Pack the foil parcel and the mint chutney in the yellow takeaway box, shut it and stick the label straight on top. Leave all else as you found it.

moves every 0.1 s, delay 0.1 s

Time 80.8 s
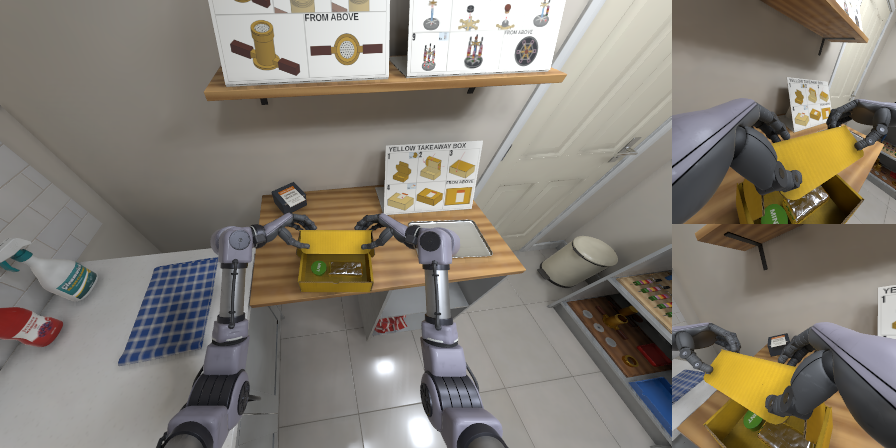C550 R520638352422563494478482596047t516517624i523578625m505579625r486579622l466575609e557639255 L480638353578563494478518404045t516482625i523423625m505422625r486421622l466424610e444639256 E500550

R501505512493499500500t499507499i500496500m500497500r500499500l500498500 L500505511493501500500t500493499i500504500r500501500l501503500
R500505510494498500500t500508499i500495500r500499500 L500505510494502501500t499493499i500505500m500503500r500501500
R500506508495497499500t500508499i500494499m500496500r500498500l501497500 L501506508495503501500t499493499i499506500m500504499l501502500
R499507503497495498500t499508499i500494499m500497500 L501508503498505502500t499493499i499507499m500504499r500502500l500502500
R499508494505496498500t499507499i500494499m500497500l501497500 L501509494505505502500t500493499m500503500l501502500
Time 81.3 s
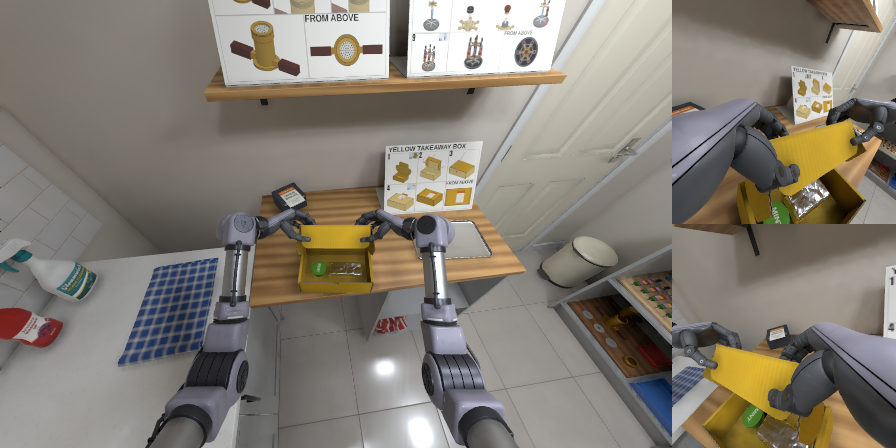C550 R520641358423561484475493597036t516524624i523574625m505575625r487577622l467573609e557632263 L480641358577562484475507403034t516475623i523426625m505426625r486422622l467428610e444632263 E500550

R499510485513497498500t499505499r500499500 L501510486513503501500t500493499i500506499m500503500l501502500
R499512479516498498500t500503499i500496500m500498500r500499500l501498500 L501512479516502501500r500502500l500502500
R499512480517498499500t500503499 L501512480517502501500m500502500l500502500
R499514481518498499500t500503500i500495500r500498500 L501514480517502501500t499497500i500504500
R499518479518497498500t499503500i499493499m500498500l500498500 L501518478517502501500t499501500i500504500r500501500
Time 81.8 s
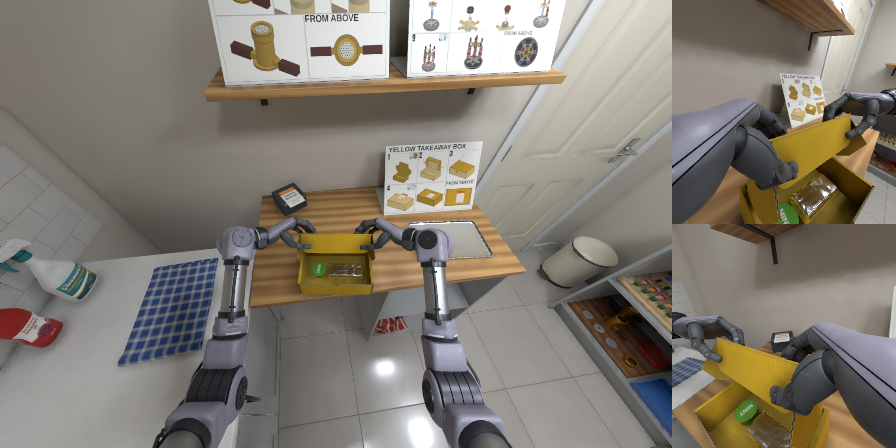C550 R520645352425566494469474591029t516528623i523573625m505572625r487576622l467569609e558640254 L480645352574567494469527409027t517470623i523428625m505428625r487425622l467431610e443639255 E500550

R499520479518497498500t498502500i500494499 L501521478518502502500t498503501i500504500m500501500
R499525479517497498500t496499500r500499500 L502525478517503502500t496505500i500506499m500501500
R498530477516497497500t496499500i499490499 L502530477517504502500t496504500i499508499
R497534475514497497500t495501500i499486499r500499500 L502532476515504502500t495499499i499515499m500506499r500501500
R497531478508496498500t493503499i498481499m500491499r500498500 L502530478508504502500t493495499i498520499m500510499
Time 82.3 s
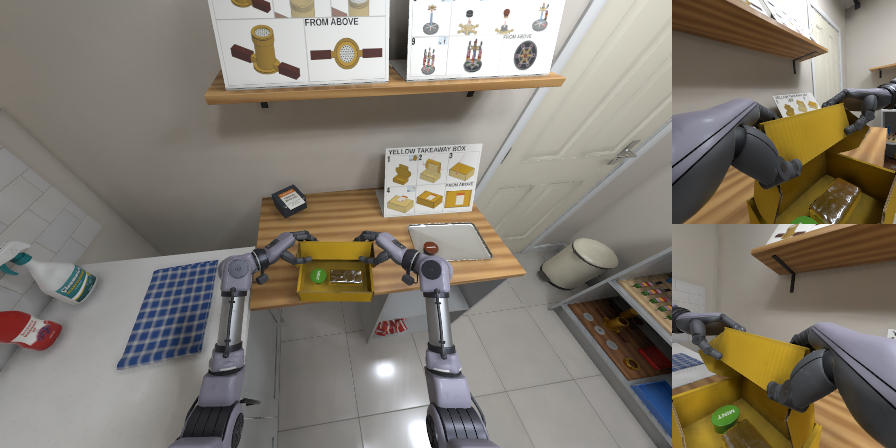C550 R520650346428567517467445576036t523531623i524585625m505578626r487574622l468568609e559649240 L480650346572567517467555424039t523471623i524414625m505421626r487426622l468432610e442649240 E500550

Lm500512498
R497527483r500498499 Li498524499
hold
R497525484496495500500 L501525484496505500500
R498519488489496502500 L501518488489504499500
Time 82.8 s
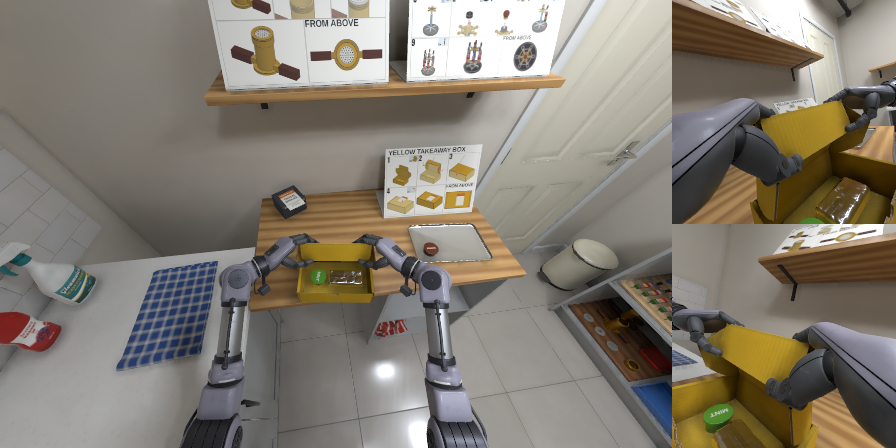C550 R520651345429566524467439572038t525533622i524590625m505582626r487574622l468568609e559651236 L480651345571566524467561428038t526467622i524410625m505418626r487425622l468432610e442651236 E500550

R499511493482498503500 L501510493483502497500
R500502498480501504500 L500502498480500496500
R501496502479502505500r500499500 L498496502478498496500
R503491505479502505500t497503499i499484498m500491498 L497490505478497496500i498517498
R504486509480503504500t498502500i499489499 L497485509480497496500t498498500i499511499m500507499r500502500
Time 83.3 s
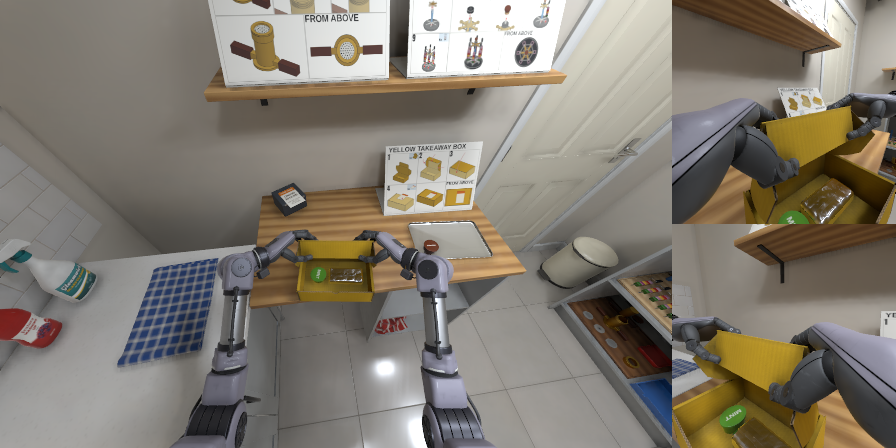C550 R520648346425565508475460588033t519530623i523579626m505576626r487574621l468568609e557648243 L480649346575566507474540412032t519469623i523420626m505423626r487426622l468432610e444647243 E500550

R503482512481502503500t499500500i500495499 L498482512481498497500t498500500i500505499
R501482512482500501500t500499500i500499500m500499500 L499482512483500499500t500501500i500501500m500501500
R500482510485499500500t501501500i500502500m500502501 L500482510485501500500i500499500m500498500r500499500
R500480508487500500500r500499500 L500481508487500500500t501498499m500499500l500501500
R500479507491501500500r500499500 L501480507491499500500t500498500i500499500m500499500l500501500
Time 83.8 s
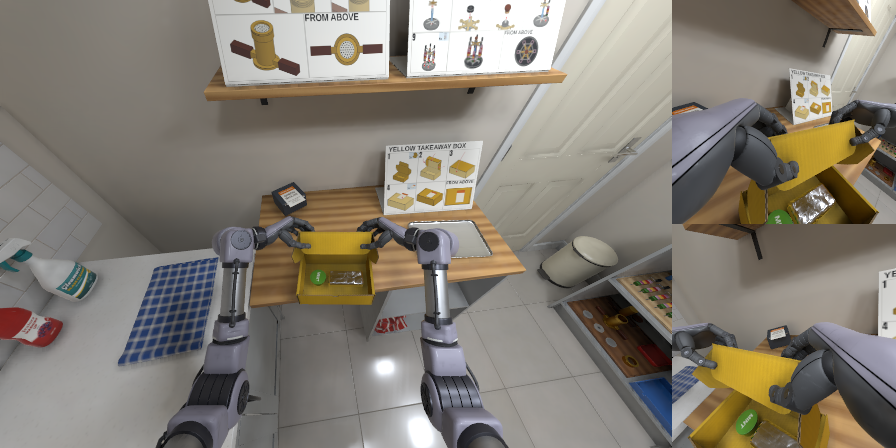C550 R521640351422561489478491597029t518528623i523573625m505572625r487574621l468568609e557639256 L479640351578562488478509403029t517472624i523427625m505429625r487428622l468432610e444638256 E500550

R500479507494502500500 L501478507495498500500l500499500
R501478509496504501500i500501500m500501500r500501500 L499477509496496500500i500499500m500499500r500499500
R501477512498505501500t499499500r500502500l500501500 L499478512497495500500t500503500i500498500m500498500r500498500l499497500
R501477514498504500500t498491501i500504500m500505500r500505500l498508500 L500478514498496499500t499510500i500495500m500494500r500495500l498492500
R501478514499503500500t498486501i501507500m500507500r499508500l497512500 L500478514499497499500t498514501i501493500m500492500r499493500l498489500
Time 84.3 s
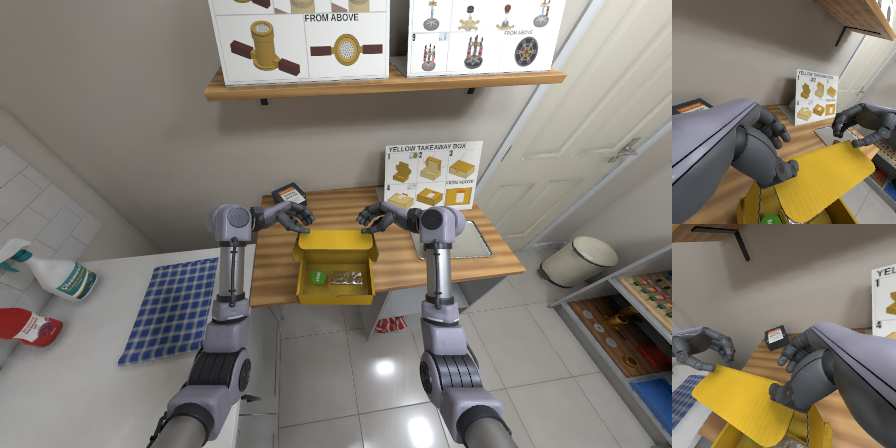C550 R521628356421559486484502599029t518530623i523575625m505573626r487574621l468568609e556632264 L479628356579560485483498401029t517470624i523426625m505427625r487426622l467431610e445631264 E500550

R501487509t498487501i500505500m500505500r500506500l498509500 L499486509i500495500m500495500r500495500
R500497502i500502500r500502500l499505500 Lt499507500i500499500r500498500
Rt499496500i500499500 Lt499503500
hold
R504500497 L497500497
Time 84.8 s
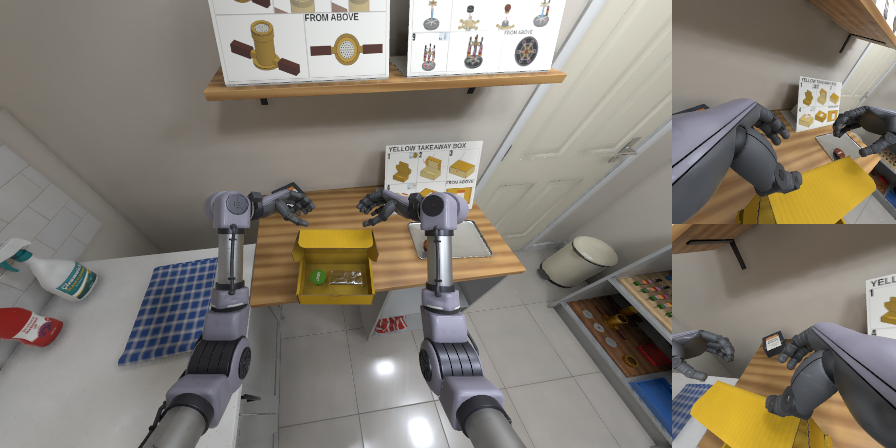C550 R521622360420559487486503599049t515515625i523580625m505579626r486581621l465580609e555627267 L479622360580559487486497401050t515485624i523420625m505420625r486420622l465420610e445627268 E500550

R518500483502501501500 L486500482502499500500
R531501468504503501500 L476501467504497499500
R533507459506504501500 L474506458506496498500
R527514457507504502500 L477510455507496498500
R518521455507504502500 L482515454508496498500
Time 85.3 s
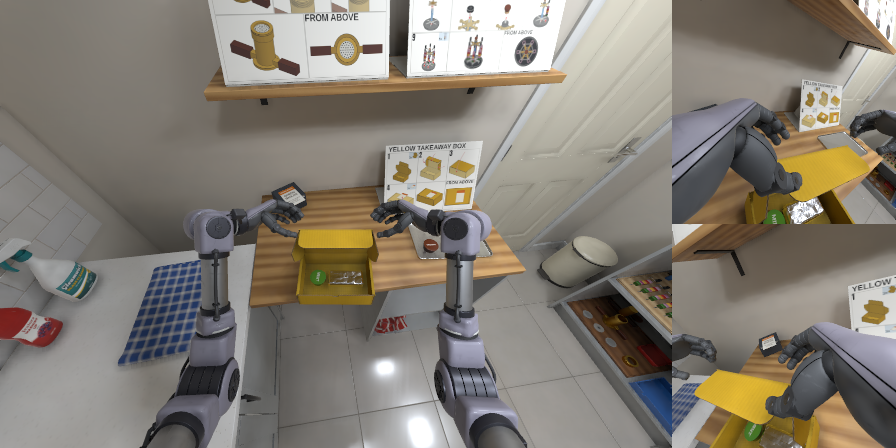C550 R532622348419559494491497600050t515515624i523579625m505579626r486580621l465580609e565638257 L471622348581559494490503401050t515485624i523421625m505420625r486420622l465420610e438637257 E500550

R511528455508504502500 L487520454508496498500
R505533457508503502500 L492524455507496498500
R500536459507503502500 L496527457507497498500
R495538462507504502500 L500530461507497498500
R492541465507504502500 L502532464507496498500
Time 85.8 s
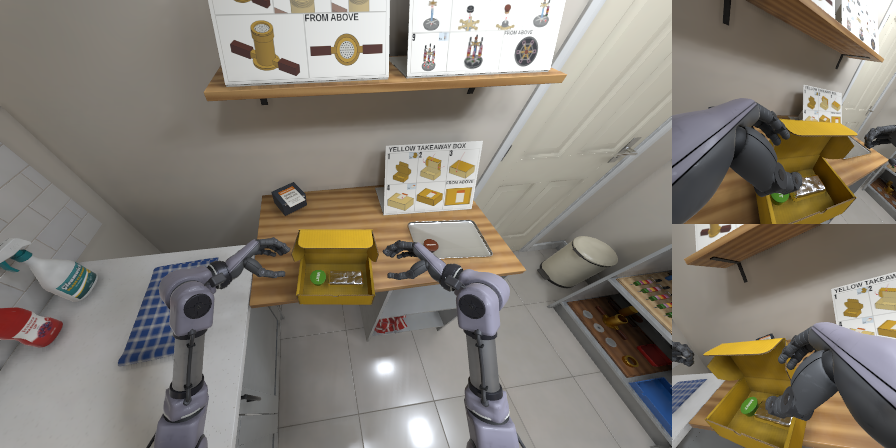C550 R538637326418556509499482598050t515515624i523579625m505579626r486580621l465580609e576653224 L465633324582556509498518402050t515485624i523421625m505420625r486420622l465420610e427653225 E500550

R489543467507504502500 L506536466507496498500
R486542470507504502500 L509538469507496498500
R483543473507504502500 L512542473507496498500
R482544476507504502500 L515546477507496498500
R481541483507504501500 L518548484507496498500
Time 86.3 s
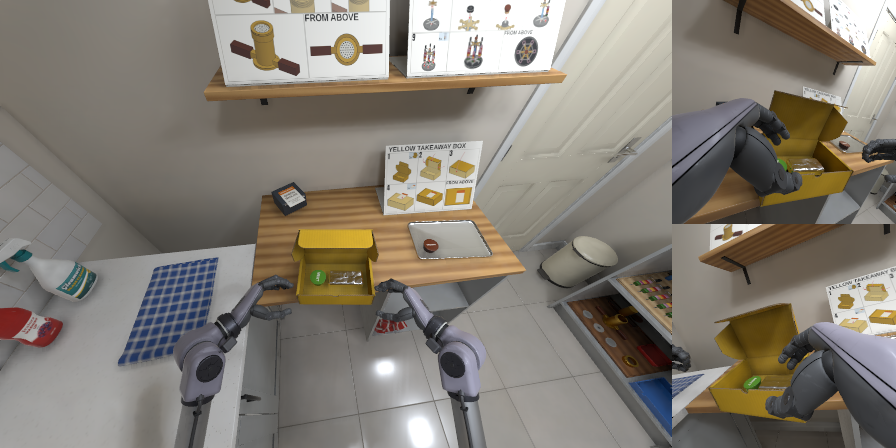C550 R531660309417551523507469595050t515515624i523579625m505579626r486580621l465580609e565658195 L468652307583552523507531405050t515485624i523421625m505420625r486420622l465420610e433658194 E500550

R480537489507504501500 L520548491507496498500
R481531496505502501500 L520546499505497499500
R485525503503501501500 L518540505503498500500
R491514511 L512525512
R496505517 L505510518
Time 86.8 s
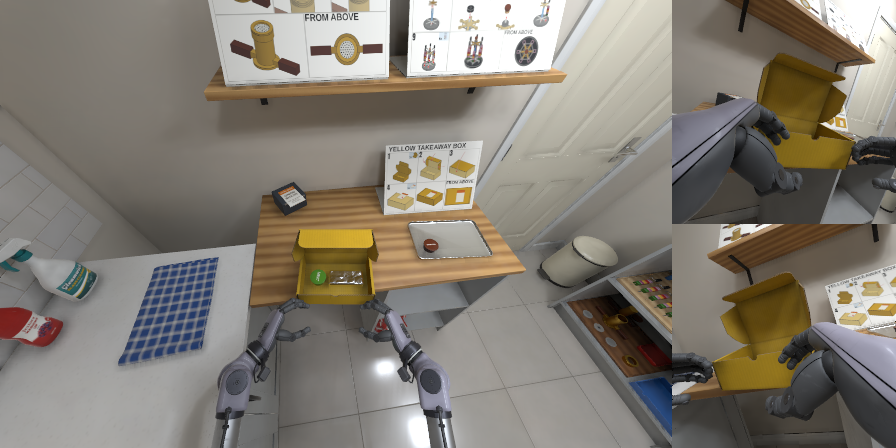C550 R521678304418546533513459590050t515515624i523579625m505579626r486580621l465580609e554658186 L479677304582546533514541410050t515485624i523421625m505420625r486420622l465420610e447658186 E500550

R499501523 L501502524
R500500528 L500500528
R501500529 L500500529
R501500529 L500500529
R501500529 L500499528
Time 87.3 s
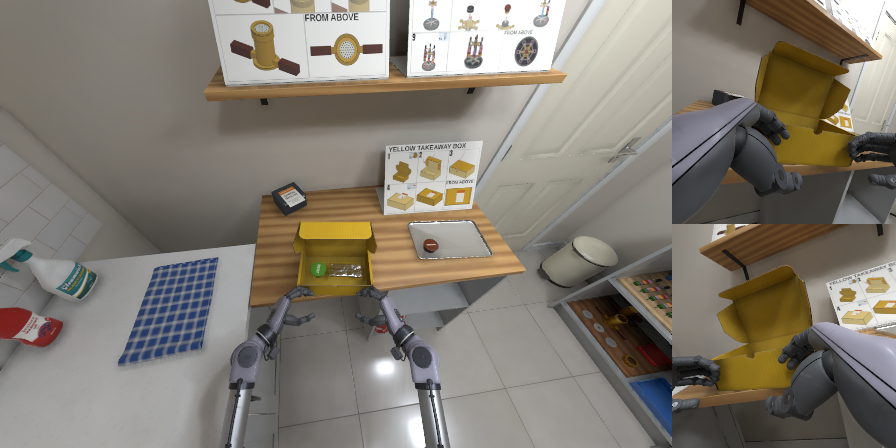C550 R520680317417546533513459590050t515515624i523579625m505579626r486579621l465580609e553659199 L480680317582546533514541410050t515485624i523421625m505420625r486421622l465420610e448659199 E500550

R500499525r500500501 L499499524
R500496506 L499497506
R500495488 L500495489
R500498486 L501498487
L500499496
